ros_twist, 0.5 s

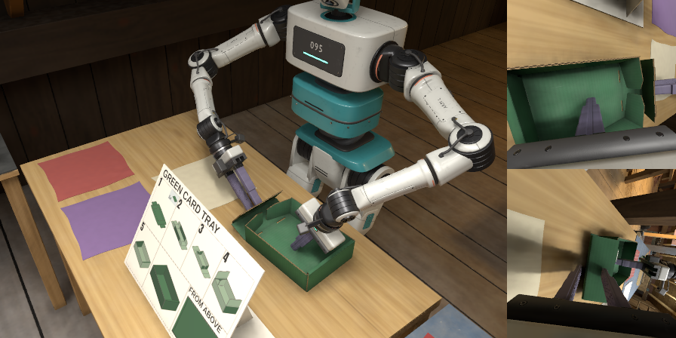R 429 67 46, -3 77 -64, -3 64 77, 47. L 420 251 16, 3 -50 -87, 5 -87 50, 0. Base. Camera 1053 871 920, -50 -64 -59, -79 62 0

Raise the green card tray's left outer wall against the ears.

right_twist: {linear: {x: -0.002, y: 0.020, z: 0.011}, angular: {x: 0.01, y: 0.00, z: 0.01}}
right_gripper: {position: 0.052}
left_twist: {linear: {x: 0.000, y: 0.000, z: 0.000}, angular: {x: 0.00, y: 0.00, z: 0.00}}
left_gripper: {position: 0.000}
cmd_vel: {linear: {x: 0.000, y: 0.000}, angular: {z: 0.000}}
